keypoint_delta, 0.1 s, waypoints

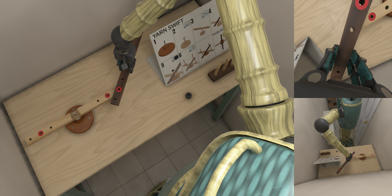R -116 1137 619, -1 100 1, -96 -1 26, 36. Base. Camera 2116, -2 93 37, 100 2 0

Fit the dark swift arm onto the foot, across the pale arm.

R481501454468499514536500489
